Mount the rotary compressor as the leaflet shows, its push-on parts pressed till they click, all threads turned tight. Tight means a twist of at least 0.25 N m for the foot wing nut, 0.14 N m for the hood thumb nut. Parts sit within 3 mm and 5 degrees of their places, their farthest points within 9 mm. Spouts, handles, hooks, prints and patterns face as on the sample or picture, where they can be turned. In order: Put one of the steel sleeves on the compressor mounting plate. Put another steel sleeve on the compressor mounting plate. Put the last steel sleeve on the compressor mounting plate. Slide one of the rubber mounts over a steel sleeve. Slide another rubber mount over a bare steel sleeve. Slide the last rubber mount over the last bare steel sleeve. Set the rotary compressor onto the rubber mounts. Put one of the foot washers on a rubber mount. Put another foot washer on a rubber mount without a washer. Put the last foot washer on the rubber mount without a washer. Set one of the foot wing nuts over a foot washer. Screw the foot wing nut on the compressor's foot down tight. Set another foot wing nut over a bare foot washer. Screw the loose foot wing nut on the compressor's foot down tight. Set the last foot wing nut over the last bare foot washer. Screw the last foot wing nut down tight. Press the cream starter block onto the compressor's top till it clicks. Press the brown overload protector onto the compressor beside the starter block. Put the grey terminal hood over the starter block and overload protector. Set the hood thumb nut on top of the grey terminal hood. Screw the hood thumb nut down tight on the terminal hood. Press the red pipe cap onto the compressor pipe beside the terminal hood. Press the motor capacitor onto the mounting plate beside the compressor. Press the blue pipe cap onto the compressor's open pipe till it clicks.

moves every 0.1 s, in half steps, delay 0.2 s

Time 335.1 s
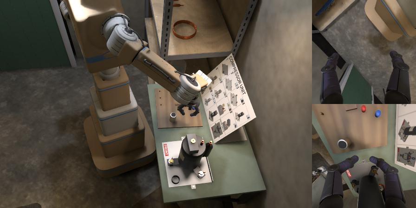C557 R558813438500600500600500491027t500478646i500521646e544708401 L418864577503600508468509406126t500574646i500427647e389747547

B494470553
B495478539
B498488522
hold
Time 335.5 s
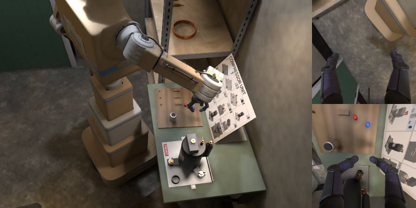C557 R570813444500600500600500508027t500478646i500521646e560708405 L407864557502600509485509402126t500574646i500427647e385747524

hold
hold
hold
hold
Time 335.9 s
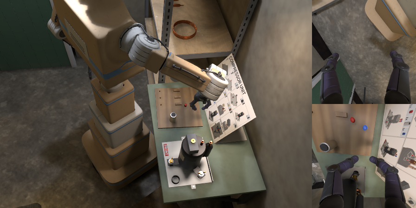C557 R571813446500600500599500511027t500478646i500521646e562708406 L406864555502600509487509401126t500574646i500427647e385747523

R488512515500494500500 L498498500
R476526537500486500500
R466540551500480500500
R462546558500480498500
